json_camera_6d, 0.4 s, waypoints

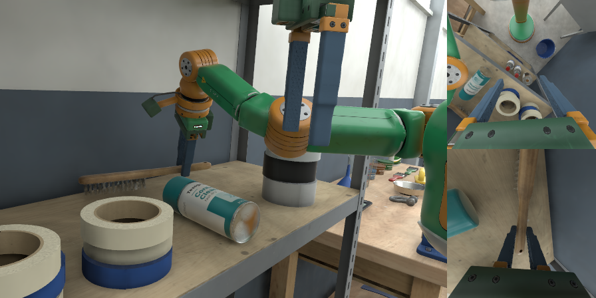R -84 36 762, -18 79 58, -37 -60 71, 21. L 83 -24 373, -7 98 19, 10 19 -98, 80. Camera 245, 7 -98 -19
{"right": {"position": [-0.084, 0.036, 0.762], "rotation": [-0.912, 0.086, -0.401, -0.368, -0.603, 0.708], "gripper": 0.021}, "left": {"position": [0.083, -0.024, 0.373], "rotation": [0.992, 0.050, 0.114, 0.102, 0.194, -0.976], "gripper": 0.080}}

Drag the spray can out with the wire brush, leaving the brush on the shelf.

{"right": {"position": [-0.086, 0.058, 0.764], "rotation": [-0.912, 0.078, -0.404, -0.365, -0.605, 0.708], "gripper": 0.000}, "left": {"position": [0.084, -0.023, 0.371], "rotation": [0.992, 0.051, 0.114, 0.102, 0.195, -0.975], "gripper": 0.080}}
